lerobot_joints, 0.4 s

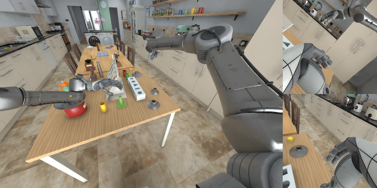R joints 105 49 -110 61 86 -51 92, 908 -331 1088, 26 26 -93, 71 -71 0, 59, tips 12 13 134, 25 88 136, 7 88 135, -11 44 72. L joints 88 45 -112 77 29 54 136, 644 -13 1014, -68 -69 -25, -71 70 -1, 72, tips 11 -7 134, 25 -95 136, 7 -94 135, -11 -95 131. Torso joints 646. Base. Head -17 38. Camera 139 -26 1357, 75 -22 -62, -29 -96 0
{"right_j1.pos": 104.7, "right_j2.pos": 49.3, "right_j3.pos": -109.7, "right_j4.pos": 60.6, "right_j5.pos": 86.5, "right_j6.pos": -50.8, "right_j7.pos": 92.1, "right_grip.pos": 57, "right_thumb_x.pos": 12.5, "right_thumb_y.pos": 13.5, "right_thumb_z.pos": 134.0, "right_index_x.pos": 25.5, "right_index_y.pos": 88.3, "right_index_z.pos": 135.5, "right_middle_x.pos": 6.8, "right_middle_y.pos": 88.4, "right_middle_z.pos": 135.4, "right_ring_x.pos": -11.1, "right_ring_y.pos": 43.5, "right_ring_z.pos": 71.5, "left_j1.pos": 88.4, "left_j2.pos": 45.3, "left_j3.pos": -111.7, "left_j4.pos": 77.4, "left_j5.pos": 28.7, "left_j6.pos": 54.2, "left_j7.pos": 136.0, "left_grip.pos": 69, "left_thumb_x.pos": 11.4, "left_thumb_y.pos": -6.6, "left_thumb_z.pos": 133.6, "left_index_x.pos": 25.4, "left_index_y.pos": -95.0, "left_index_z.pos": 135.9, "left_middle_x.pos": 6.9, "left_middle_y.pos": -94.4, "left_middle_z.pos": 135.5, "left_ring_x.pos": -11.2, "left_ring_y.pos": -95.0, "left_ring_z.pos": 131.3, "t1.pos": 645.9, "forward.pos": 0.0, "left.pos": 0.0, "turn_left.pos": 0.0, "pan.pos": -16.6, "tilt.pos": 38.0}

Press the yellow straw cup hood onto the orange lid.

{"right_j1.pos": 104.7, "right_j2.pos": 49.3, "right_j3.pos": -109.8, "right_j4.pos": 60.7, "right_j5.pos": 86.4, "right_j6.pos": -50.8, "right_j7.pos": 92.2, "right_grip.pos": 56, "right_thumb_x.pos": 12.6, "right_thumb_y.pos": 13.0, "right_thumb_z.pos": 134.0, "right_index_x.pos": 25.6, "right_index_y.pos": 88.9, "right_index_z.pos": 135.5, "right_middle_x.pos": 6.7, "right_middle_y.pos": 88.9, "right_middle_z.pos": 135.2, "right_ring_x.pos": -11.2, "right_ring_y.pos": 43.5, "right_ring_z.pos": 71.6, "left_j1.pos": 88.4, "left_j2.pos": 45.3, "left_j3.pos": -111.7, "left_j4.pos": 77.4, "left_j5.pos": 28.7, "left_j6.pos": 54.3, "left_j7.pos": 136.0, "left_grip.pos": 69, "left_thumb_x.pos": 11.3, "left_thumb_y.pos": -6.1, "left_thumb_z.pos": 133.7, "left_index_x.pos": 25.4, "left_index_y.pos": -95.2, "left_index_z.pos": 135.9, "left_middle_x.pos": 6.9, "left_middle_y.pos": -94.6, "left_middle_z.pos": 135.5, "left_ring_x.pos": -11.0, "left_ring_y.pos": -94.7, "left_ring_z.pos": 131.2, "t1.pos": 645.8, "forward.pos": 14.2, "left.pos": -116.9, "turn_left.pos": 5.9, "pan.pos": -16.4, "tilt.pos": 38.1}
